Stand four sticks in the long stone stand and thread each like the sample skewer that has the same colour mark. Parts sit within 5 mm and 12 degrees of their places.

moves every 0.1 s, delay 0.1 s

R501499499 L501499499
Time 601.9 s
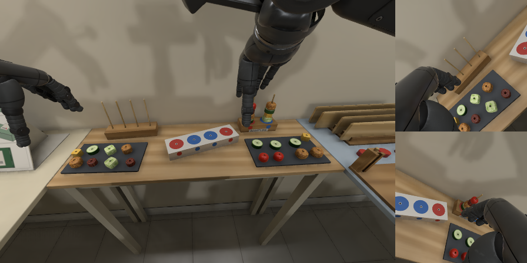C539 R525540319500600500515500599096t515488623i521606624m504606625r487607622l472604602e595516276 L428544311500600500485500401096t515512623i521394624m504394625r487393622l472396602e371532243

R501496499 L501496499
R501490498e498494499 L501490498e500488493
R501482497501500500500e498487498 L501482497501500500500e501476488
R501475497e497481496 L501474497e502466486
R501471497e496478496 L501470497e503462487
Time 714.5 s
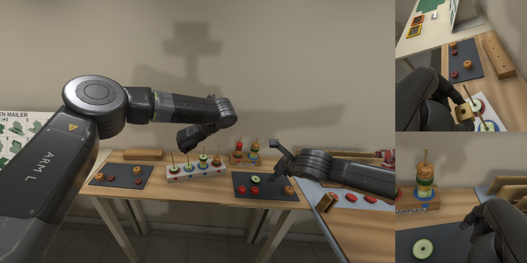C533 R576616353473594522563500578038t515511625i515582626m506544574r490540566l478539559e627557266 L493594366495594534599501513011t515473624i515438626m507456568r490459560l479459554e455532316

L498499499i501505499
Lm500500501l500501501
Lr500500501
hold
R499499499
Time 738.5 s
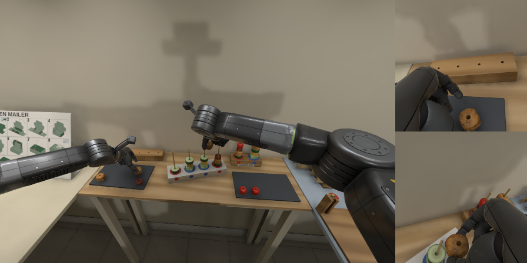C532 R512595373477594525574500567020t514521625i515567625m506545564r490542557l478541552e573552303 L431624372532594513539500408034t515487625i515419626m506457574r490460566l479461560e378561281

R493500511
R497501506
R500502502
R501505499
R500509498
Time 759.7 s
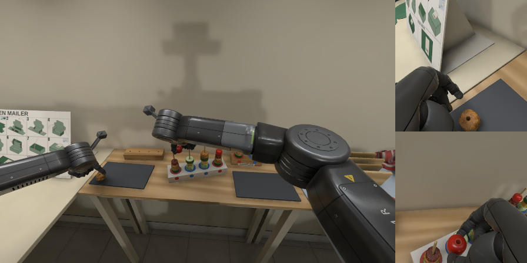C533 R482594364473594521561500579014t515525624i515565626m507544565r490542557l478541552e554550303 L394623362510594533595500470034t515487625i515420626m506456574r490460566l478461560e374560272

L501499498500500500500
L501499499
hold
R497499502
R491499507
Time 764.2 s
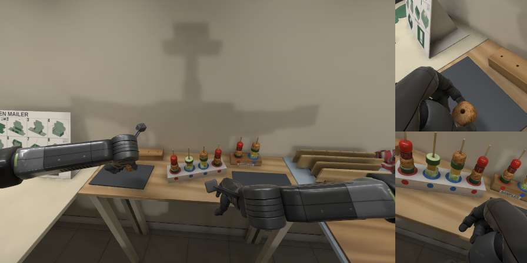C533 R518616321466594505515500599030t515516624i515578626m506544574r490540566l478539559e609560287 L438611358510594533595500470019t515479625i515433626m506456565r490459558l478459552e390555297

L558481499
R501498499 L558481499
L557481500e546490529
L557481501e550482525
L557480503e552470520
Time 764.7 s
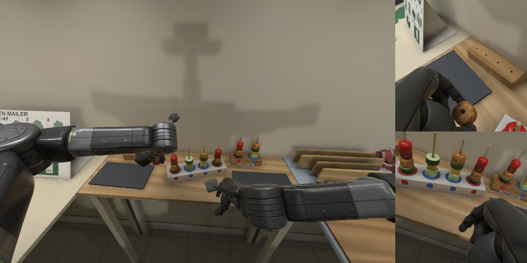C533 R518616321466594505516500599030t515516624i515578626m506544574r490540566l478539559e609560287 L466602358510594533595500470019t515479625i515433626m506456565r490457557l478459552e412551312

L555481507e554467515
L551480512e552468509
L541483514e545479506
L528487512e530489503
L514492507
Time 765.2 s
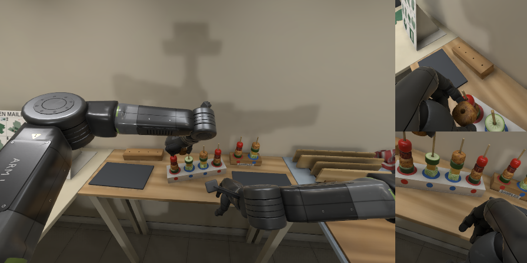C533 R518616321466594505516500599030t515516624i515578626m506544574r490540566l478539559e609560287 L488595364510594532595501470019t515479625i515433626m507456565r490457557l478459552e435538317

hold
hold
hold
hold
hold
hold
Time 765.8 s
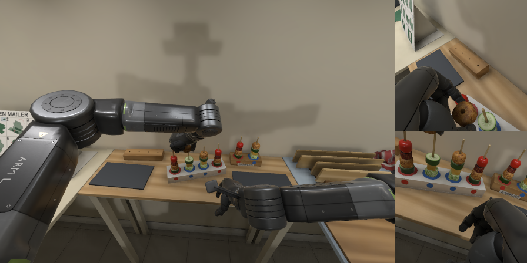C533 R518616321466594505516500599030t515516624i515578626m506544574r490540566l478539559e609560287 L490594365510594533595500470019t515479625i515433626m506456565r490457557l478459552e436538317

L499500499
hold
hold
hold
L501499508
L502499516
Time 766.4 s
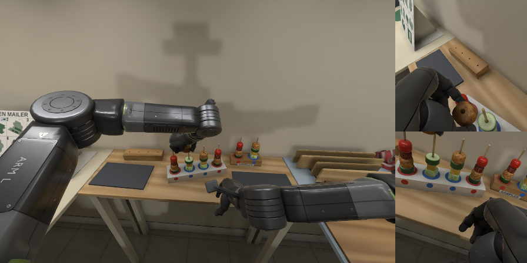C533 R518616321466594505516500599030t515516624i515578626m506544574r490540566l478539559e609560287 L490594365510594533595500470019t515479625i515433626m506456565r490457557l478459552e437538318

L503499518
L502499513
L501501507
L500503502
L500506500
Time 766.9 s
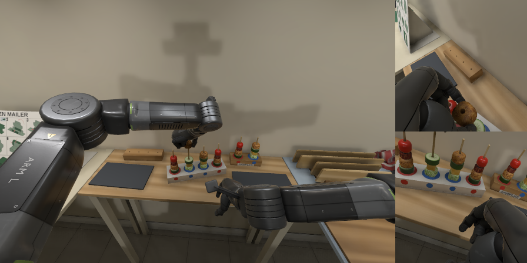C533 R518616321466594505516500599030t515516624i515578626m506544574r490540566l478539559e609560287 L491595372510594532595500470019t515479625i515433626m507456565r490457557l478459552e439540318

L500510499
L500516499
L499521499
L499525499
L499526498e501511502
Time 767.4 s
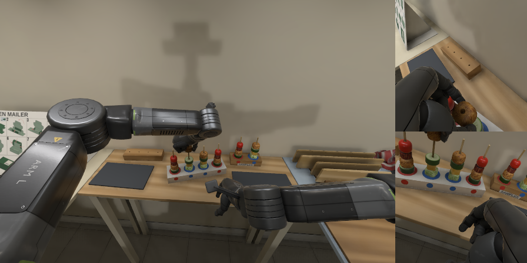C533 R518616321466594505516500599030t515516624i515578626m506544574r490540566l478539559e609560287 L491603372510594532595500470019t515479625i515433626m507456565r490457557l478459552e440545319

L500522498
L500514499
L499507499
hold
hold
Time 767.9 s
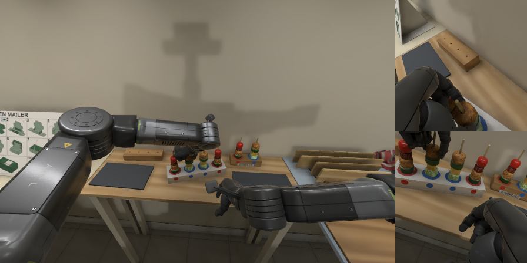C533 R518616321466594505516500599030t515516624i515578626m506544574r490540566l478539559e609560287 L491611372510594533595500470019t515479625i515433626m506456565r490457557l478459552e440548320

hold
L500499499t500493499i500506499
Lt500498500i500502500
Lt500501500i500499500
L500496498t500502500
